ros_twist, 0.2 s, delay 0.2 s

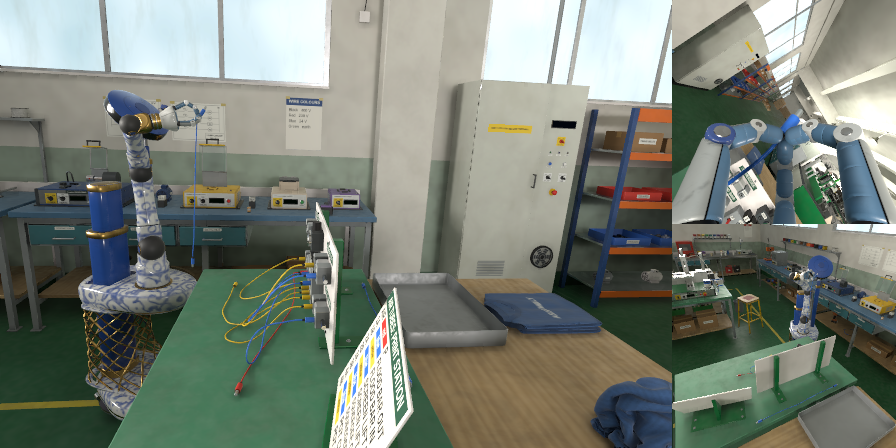R 349 -31 647, 73 66 18, 51 -71 50, 5, tips 0 -10 133, 9 5 131, -8 6 133. Base. Camera 1266 -1497 647, -23 94 -24, 97 25 4

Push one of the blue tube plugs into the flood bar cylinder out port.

twist: {linear: {x: 0.000, y: 0.000, z: 0.000}, angular: {x: 0.00, y: 0.00, z: 0.00}}
gripper: {position: 0.000}
thumb: {thumb_x: 0.000, thumb_y: 0.000, thumb_z: 0.000}
index: {index_x: 0.000, index_y: 0.000, index_z: 0.000}
middle: {middle_x: 0.000, middle_y: 0.000, middle_z: 0.000}
cmd_vel: {linear: {x: 0.005, y: -0.043}, angular: {z: 0.13}}
